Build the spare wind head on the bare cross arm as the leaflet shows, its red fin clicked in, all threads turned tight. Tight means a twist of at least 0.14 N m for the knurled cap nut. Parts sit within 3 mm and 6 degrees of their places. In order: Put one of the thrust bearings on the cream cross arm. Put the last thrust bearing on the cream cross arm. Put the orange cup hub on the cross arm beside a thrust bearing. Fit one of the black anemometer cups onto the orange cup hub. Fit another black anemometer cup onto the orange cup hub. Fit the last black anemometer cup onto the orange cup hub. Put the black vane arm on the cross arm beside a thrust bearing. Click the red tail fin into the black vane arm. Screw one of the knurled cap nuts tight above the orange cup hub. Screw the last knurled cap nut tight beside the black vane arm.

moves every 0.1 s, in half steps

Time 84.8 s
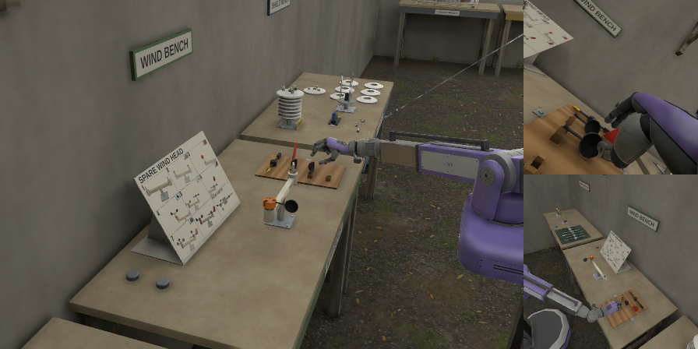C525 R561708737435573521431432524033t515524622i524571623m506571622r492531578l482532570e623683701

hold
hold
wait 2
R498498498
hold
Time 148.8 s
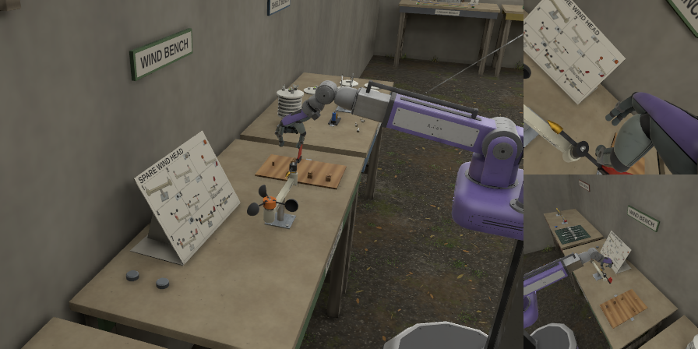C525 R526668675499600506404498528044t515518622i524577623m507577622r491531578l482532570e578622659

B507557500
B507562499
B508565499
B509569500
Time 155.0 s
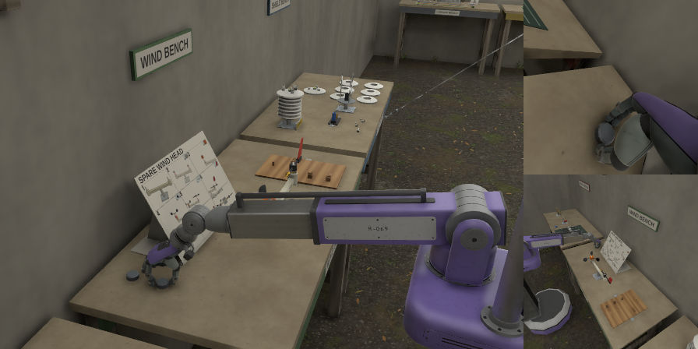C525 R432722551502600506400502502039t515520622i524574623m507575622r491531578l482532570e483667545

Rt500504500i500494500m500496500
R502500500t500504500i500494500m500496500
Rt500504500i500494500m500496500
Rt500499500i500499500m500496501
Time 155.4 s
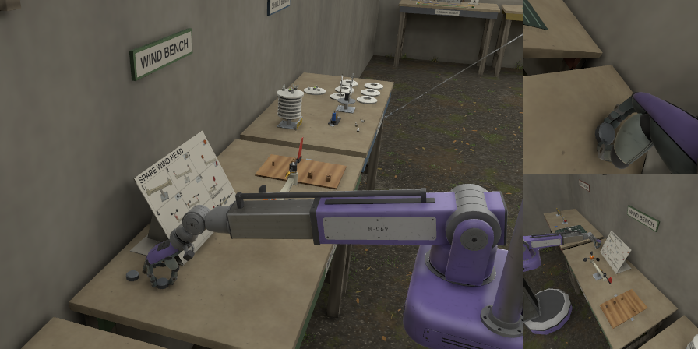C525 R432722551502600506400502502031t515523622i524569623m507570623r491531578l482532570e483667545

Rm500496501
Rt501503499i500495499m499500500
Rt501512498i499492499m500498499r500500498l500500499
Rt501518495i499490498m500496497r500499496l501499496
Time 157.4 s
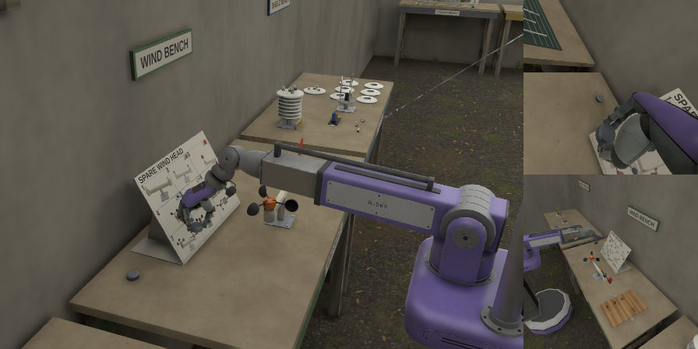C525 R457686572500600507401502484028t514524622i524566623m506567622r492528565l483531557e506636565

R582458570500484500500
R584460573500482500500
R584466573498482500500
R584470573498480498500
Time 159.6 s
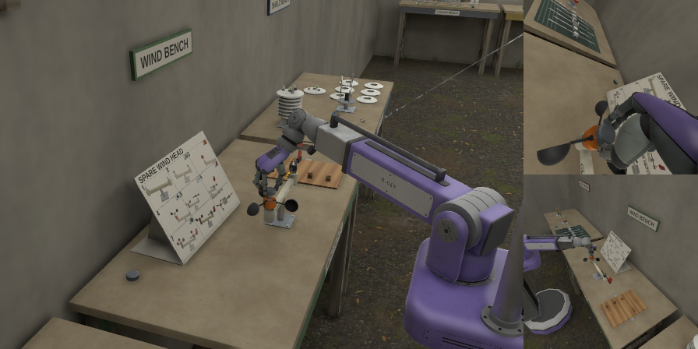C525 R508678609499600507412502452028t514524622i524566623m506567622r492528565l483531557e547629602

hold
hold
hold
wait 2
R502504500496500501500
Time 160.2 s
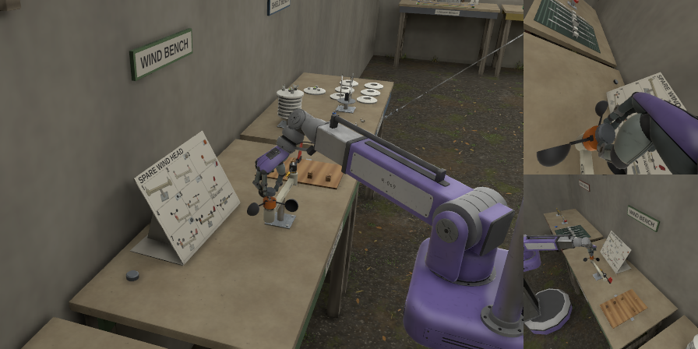C525 R508678609499600507412502452028t515524622i524566623m507567622r492528565l483531557e547629602

R502512500492500500500
R502514500
R500512500
R500510500
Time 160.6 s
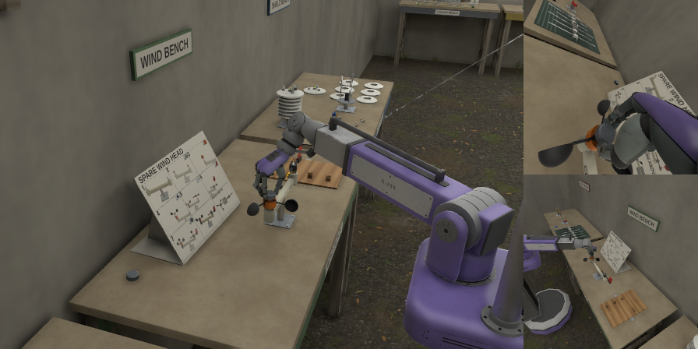C525 R508681609499600503412500452028t515524622i524566623m507567622r492528565l483531557e547632604

R500510500
R502508498
hold
R500500500
R500500500
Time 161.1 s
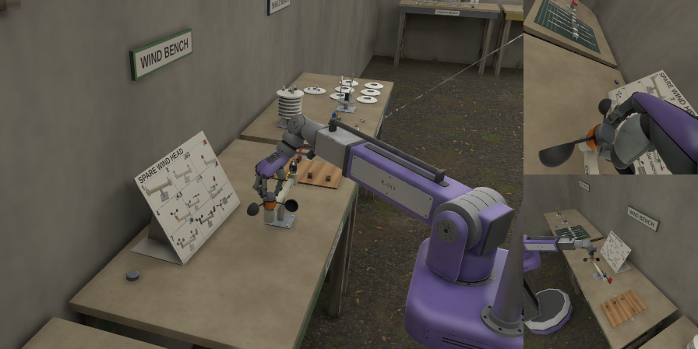C525 R508682609499600503412501452028t515524622i524566623m507567622r492528565l483531557e547633604

hold
R500500500498524500500
R500500500498566500500
R500500500500600500500
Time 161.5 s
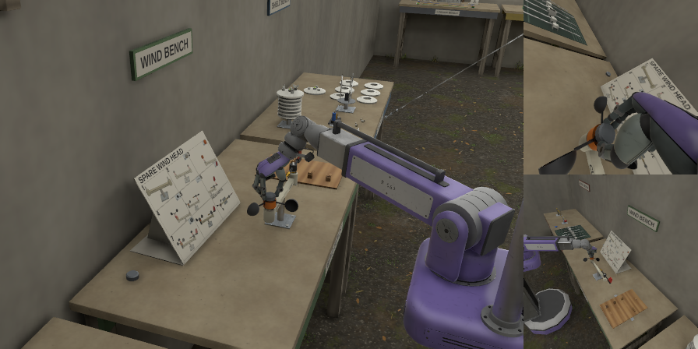C525 R508682609500600502403501478028t515524622i524566623m507568622r492528565l483531557e549633600

R500500500500614500500
R500500500500618500500
R502500502502618500500
R502500502502594500500
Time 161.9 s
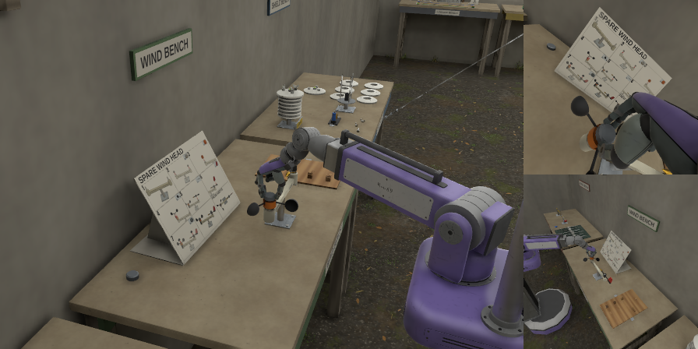C525 R509682609503600501415502553028t515524622i524566623m507568622r492528565l483531557e551633581

R500500500504550501500
R500500500502518500500
hold
hold
Rt502515496i498490498m499496499
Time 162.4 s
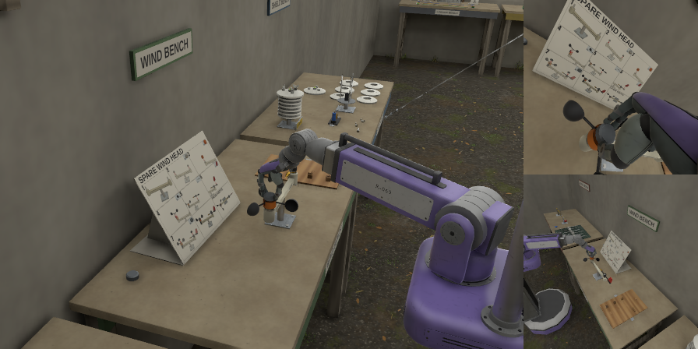C525 R508682609502600501423501564028t514524622i524566623m507568622r492528565l483531557e549634576

R500500500502500502500t501505499i499497500m500499500r500500499
R500494502504500509500t500499500i500501500m500501500r500500501l499500500
R500490502509500516500r499500500l499500500
R497490504508498514500t501500500i500501500m500501500r500500499l501500500
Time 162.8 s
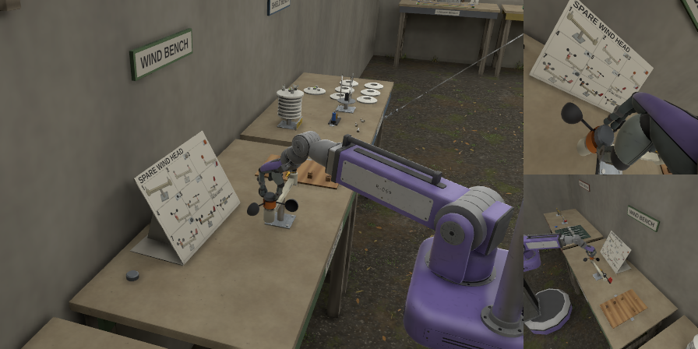C525 R508681609496600505424493564033t514520622i524567623m507569622r492528565l482530557e551634575

R499494504505498507500t501501500i500502500m500502500r500500499l501500500
R500498502502500502500t500500499i500504500m500504500
Rt500500499i500507500m500505500r500500503l500500504
Rt500501499i500506499l500500508
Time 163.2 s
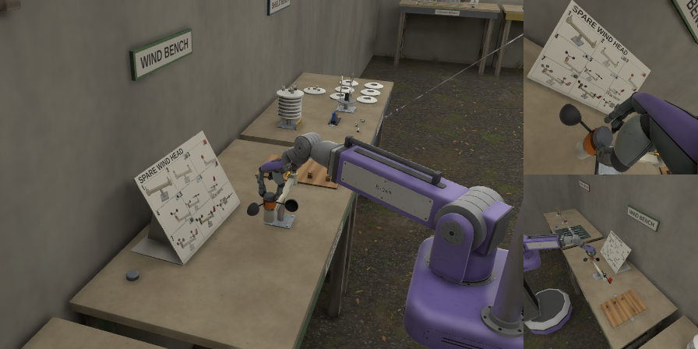C525 R508681610494600507423491564040t514517622i524572624m507573623r492528566l483530558e552635574

Rr499502508l500500506
Rt501502499r499501506l500501509
R502498502
R503498507t501503499r500501503 B500502500
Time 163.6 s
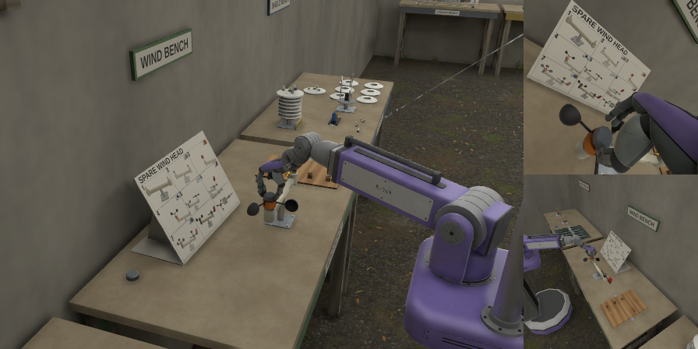C525 R508681610494600506423491564042t515518622i524575623m507574623r491530574l482531567e552635574

R504498511r500501503l500502504 B499505500
R505500515t500503500l500501502 B499508500
R506498520t500504500r500501502l500501502 B499510500
R508500524l500501502 B499512500
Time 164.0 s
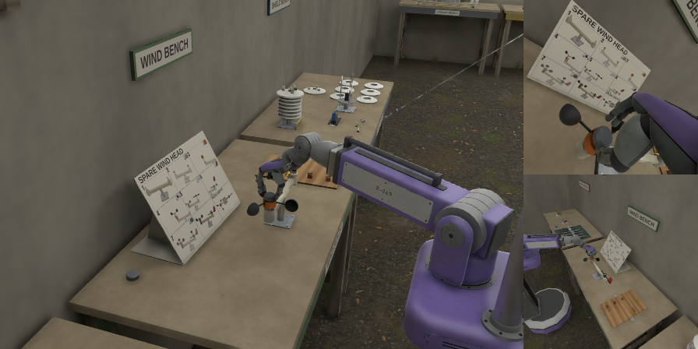C525 R508681610494600506423491564042t515518622i524575623m507574623r491531577l482532569e552635574

R507498526 B499513500
R509498528 B499514500
R510500532t500503500 B498515500
R510500532t500504500 B498515500
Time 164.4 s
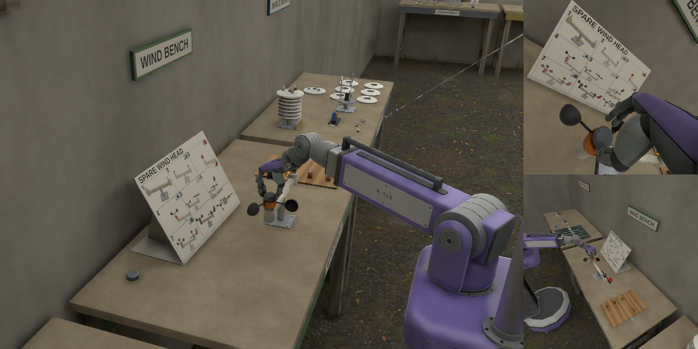C525 R508681610494600506423491564041t515519622i524575623m507574623r491531578l482533570e551635573

R509498530 B498515500
R509498530 B499514500
R507500526 B499513500
R506500523 B499511500
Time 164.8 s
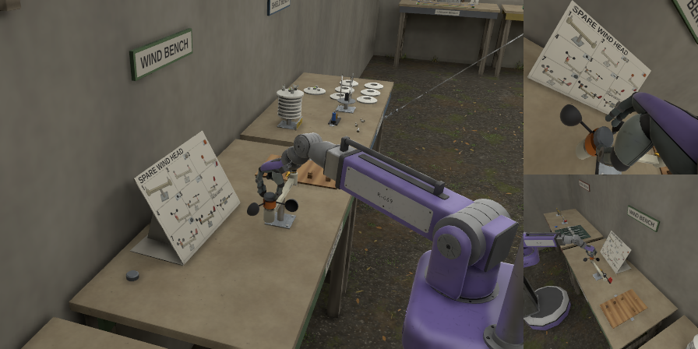C525 R508681609494600506423491564041t514519622i524575623m507574623r491531578l482533570e550635572

R506500520 B499508500
R506500513 B499506500
R502500509 B500504500
hold
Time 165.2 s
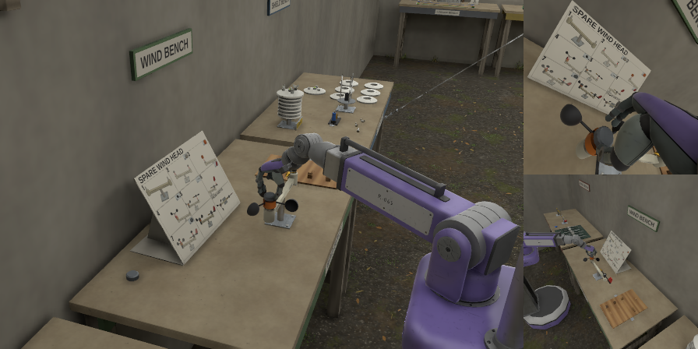C525 R508681609494600506423491564041t514519622i524575623m507574623r491531578l482533570e550635572

hold
Rt501504499
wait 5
Rt501505499
hold
R500496500503500505500t501505500
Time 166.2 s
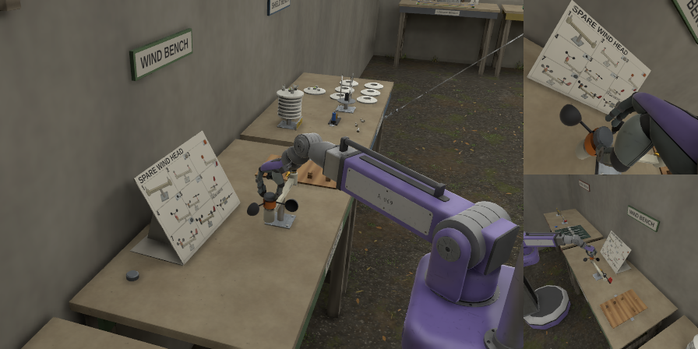C525 R508681610494600506423491564041t515519622i524575623m507574623r491531578l482533570e550635572

R502494500505500507500
R502494502506500509500
R498494502506500509500
R485496495505500507500t501506499
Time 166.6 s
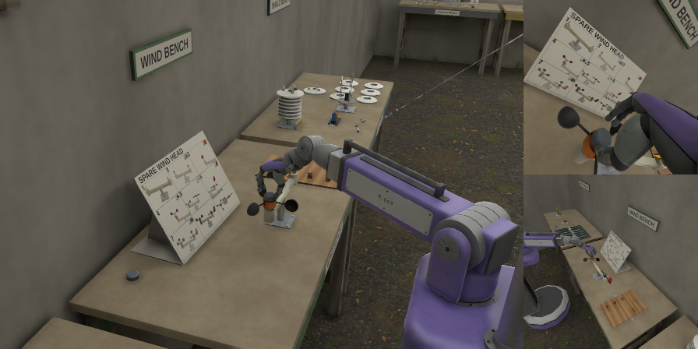C525 R507680610488599510424484563043t515517623i524575623m507574623r491531578l482533570e552636570

R471498491
R462500497
R461500511t501510498
R470500529t500511498
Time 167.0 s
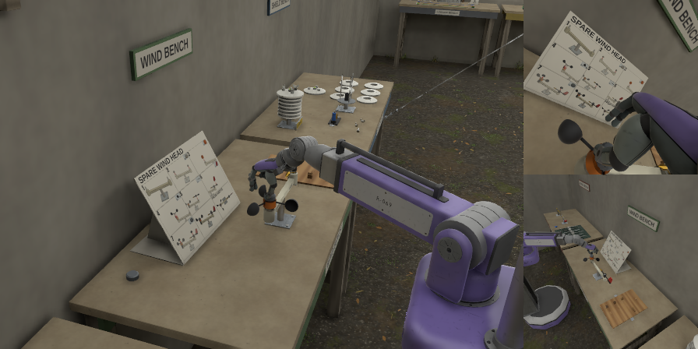C525 R501680610488599511424484563040t519519622i524575623m507574623r491531578l482533570e547636570

R484502540t497509498
R504502542
R522500535t495500500
R535498521t498496501
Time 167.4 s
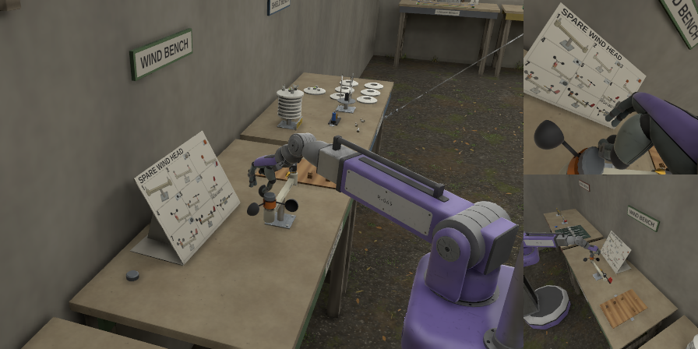C525 R502680617487599511424483563033t516527620i524575623m507574623r491531578l482533570e546636577

R540498505t498493501
R539500487t498491502
R530500471t499490502
R513500462t501489502
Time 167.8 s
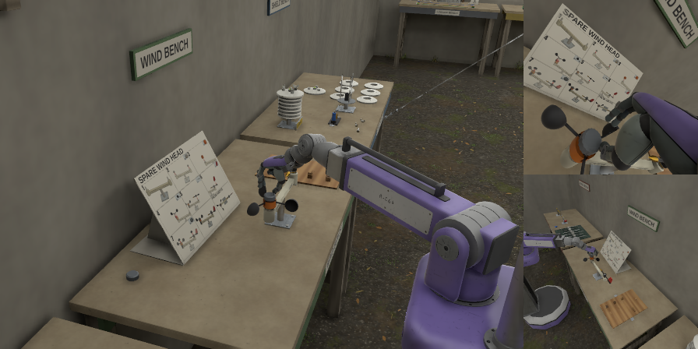C525 R508680615487599511424483563036t512523621i524575623m507574623r491531578l482533570e552636575

R498500459t503489502
R480500464t504491501
R466502475t506494501
R460502495t505499501
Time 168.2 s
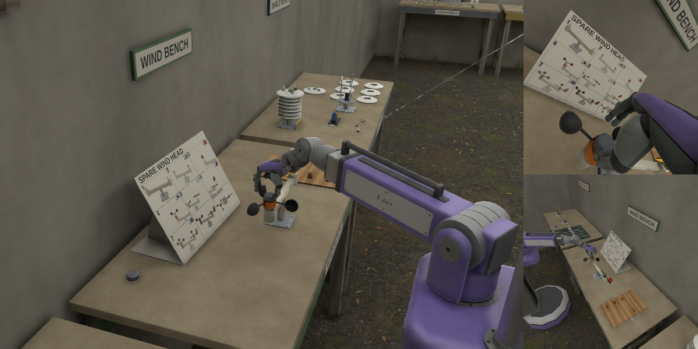C525 R504680609488599511424483563047t516512623i524575623m507574623r491531578l482533570e551636569

R461500511t503502500
R474498528t501504500
R487498536t499507499
R505500540t495509499
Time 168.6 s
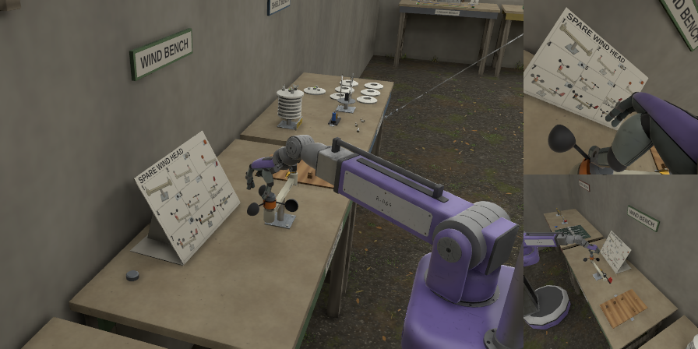C525 R499680613487599511425484563047t525513623i524575623m507574623r491531578l482533570e545636573

R522500537t492509499
R538500527t487507499
R547498511t488499500
R543500488t489494501
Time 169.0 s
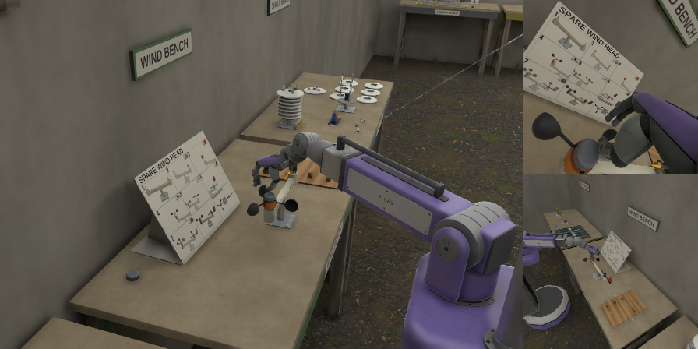C525 R505680618487599511425483564031t516529620i524575623m507574623r491531578l482533570e549636577

R534500472t491490502
R515500462t495490501
R500500459t500490501
R482500466t502494501
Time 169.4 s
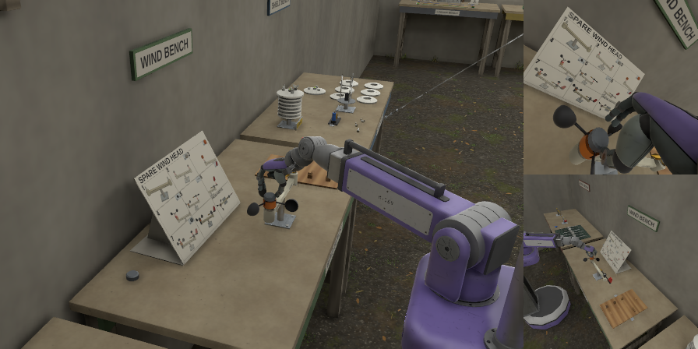C525 R508680611487599511424483563043t508517621i524575623m507574623r491531578l482533570e553636571

R470500478t505497501
R462500497t506500501
R461500511t507503500
R470500529t505507499
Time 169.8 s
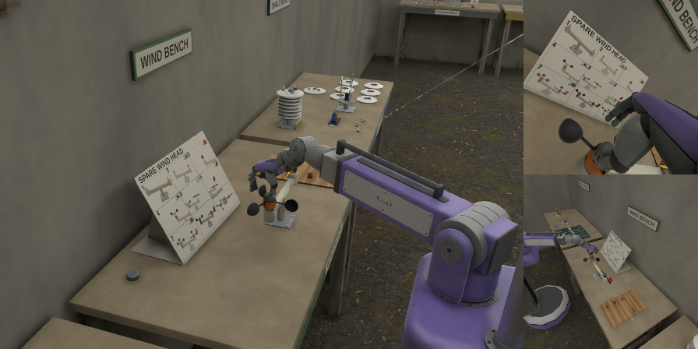C525 R501680610488599511424484563049t517510623i524575623m507574623r491531578l482533570e547636570

R484502540t501510499
R506500544t497510498
R523500539t492509499
R538500527t491504499
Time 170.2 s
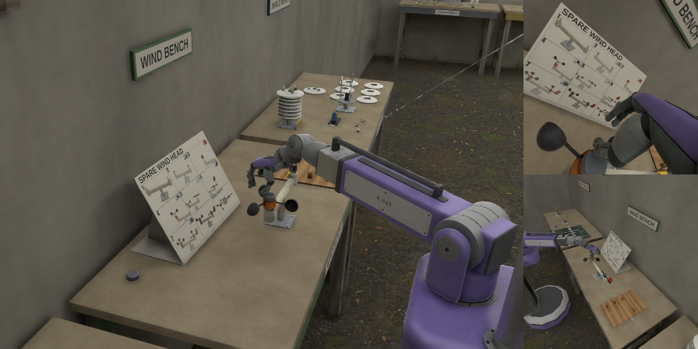C525 R501680617487599511425483564034t522526621i524575623m507574623r491531578l482533570e546636576

R545498509t488498500
R543498490t490494501
R533500474t491489502
R517500463t495488502
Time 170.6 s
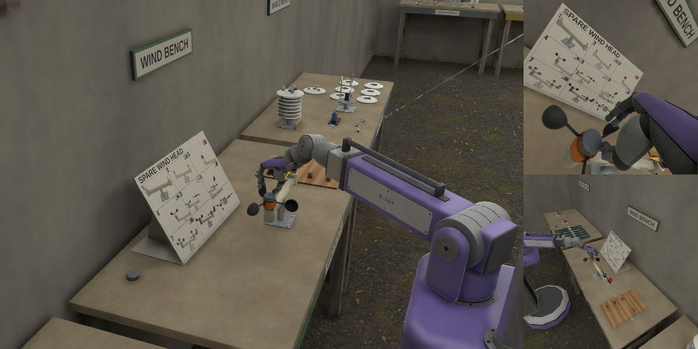C525 R508680614487599511424483563036t510524621i524575623m507574623r491531578l482533570e552636575

R501500462t500490502
R497500475
R498500489t504496501
Rt505498501
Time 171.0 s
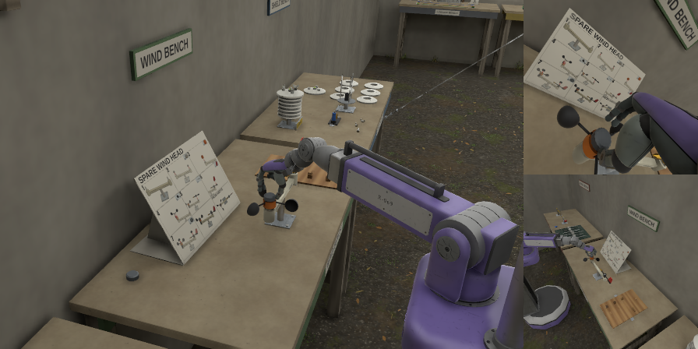C525 R508680610487599511424483563044t511515622i524575623m507574623r491531578l482533570e553637570

Rt505502500
Rt503504499
Rt502504499
Rt501504499
Rt501504500
Rt501505500
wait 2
R485500493t501505499
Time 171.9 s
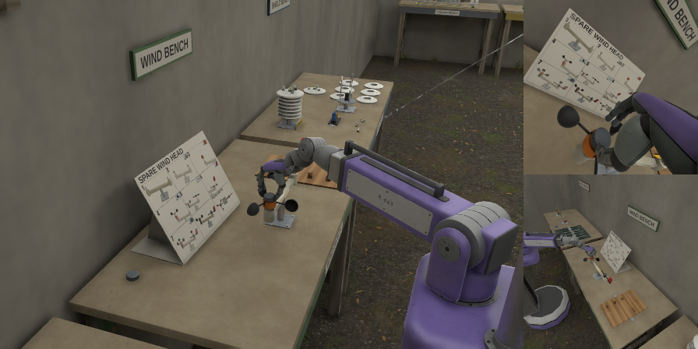C525 R508680610487599511424483563042t515517622i524575623m507574623r491531578l482533570e553636570

R470500488t501506499
R460500497
R459500511t503509499
R470500529t501510499
